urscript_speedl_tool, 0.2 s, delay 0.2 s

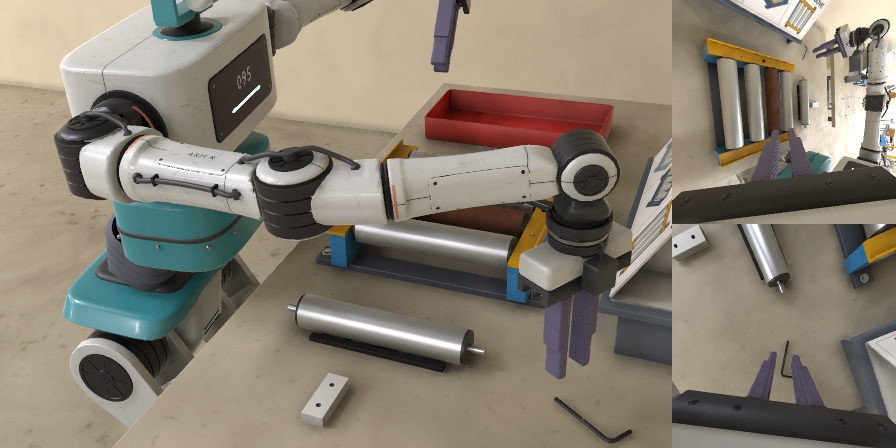R 225 671 782, 0 100 0, 84 0 54, 28. L 134 489 1325, -22 71 -67, -22 -70 -67, 16. Base. Camera 755, -4 51 86, 100 8 0

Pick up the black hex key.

speedl(in_tool([0.004, 0.014, 0.101, 0.00, 0.00, 0.11]), a=5) # right
rq_move(200) # right
speedl(in_tool([0.000, 0.000, 0.000, 0.00, 0.00, 0.00]), a=5) # left
rq_move(222) # left
set_base([0.000, 0.000, 0.00])
